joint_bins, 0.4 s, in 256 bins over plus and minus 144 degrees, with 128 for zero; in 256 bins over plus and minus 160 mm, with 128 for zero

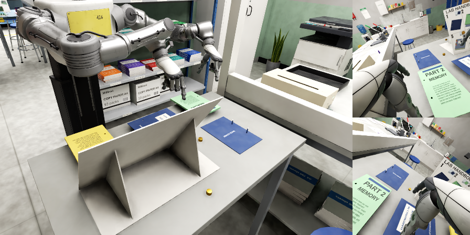R joints 83 28 -67 104 -129 100 -79, 562 52 143, 1 6 -100, 97 -23 0, 74, tips 9 -10 133, 17 112 134, 7 47 81, -11 43 72. L joints 21 69 -16 127 66 -67 47, 571 322 138, -6 -30 -95, -99 14 2, 74, tips 9 10 133, 16 -112 134, 6 -47 81, -11 -43 71. Torso joints 720. Base. Camera 1054 -636 565, -48 69 -55, 81 59 4

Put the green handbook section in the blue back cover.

128 119 122 122 125 127 136 182 128 128 128 128 128 128 128 128 128 128 128 128 126 123 125 125 126 132 124 181 128 128 128 128 128 128 128 128 128 128 128 128 129 128 128 128
